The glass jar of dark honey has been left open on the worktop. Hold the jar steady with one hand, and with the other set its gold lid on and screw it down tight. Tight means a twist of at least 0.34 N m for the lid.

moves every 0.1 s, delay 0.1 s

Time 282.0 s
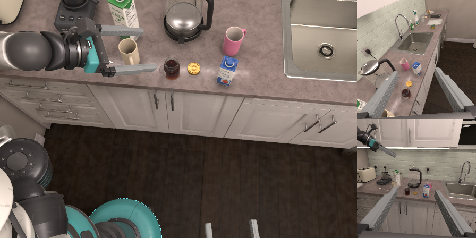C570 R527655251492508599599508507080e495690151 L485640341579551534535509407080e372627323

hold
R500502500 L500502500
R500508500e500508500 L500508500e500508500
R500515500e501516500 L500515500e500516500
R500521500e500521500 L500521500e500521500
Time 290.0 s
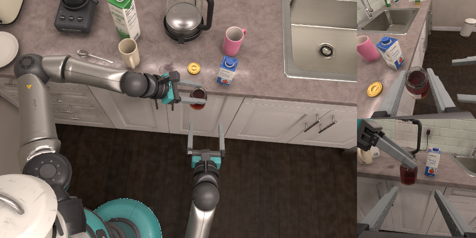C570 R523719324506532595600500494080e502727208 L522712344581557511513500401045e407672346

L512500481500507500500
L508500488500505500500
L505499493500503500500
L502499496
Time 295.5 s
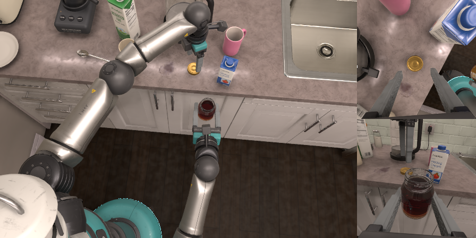C570 R524724343505532595600500494056e500720224 L514721381500600499539499408061e463669338

L500501501
hold
hold
L500503500
L501506501
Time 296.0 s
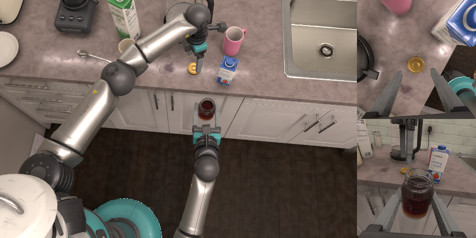C570 R525724343505532595600500494056e500720224 L514723381500600500539500408061e462670338

L501512501
L501518500
L500520500
L500518500
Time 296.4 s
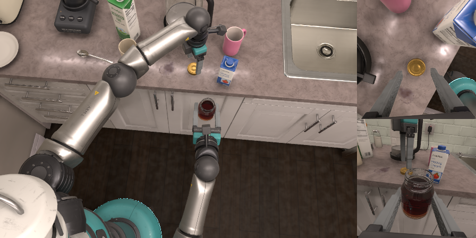C570 R525724343505532595600500494056e500720224 L515729382500600500539500408061e463673338

L500515500
L500510500
L500506500
L500503500
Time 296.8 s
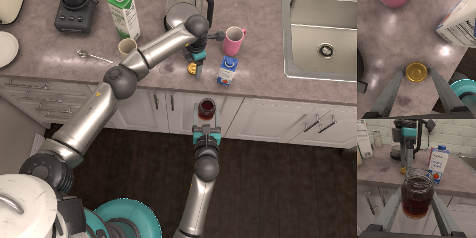C570 R525724343505532595600500494056e500720224 L515734382500600500539500408061e463675338

hold
hold
L500500500500500500460
L500500500500500500460
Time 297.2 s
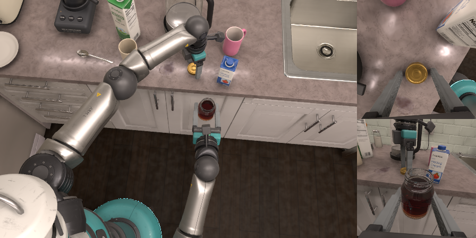C570 R525724343505532595600500494056e500720224 L515735382500600500539500408061e463675338

L500500500500500500460
L500499500500500500460
L500499499500500500490
L500500499500500500490
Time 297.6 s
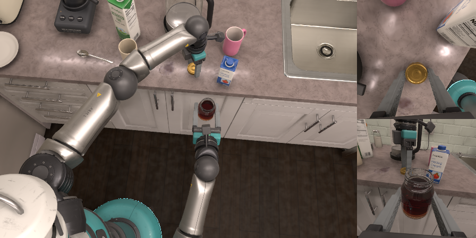C570 R525724343505532595600500494056e500720224 L515735382500600500539500408047e463675338

L500500500500500500490
hold
L500500500
hold
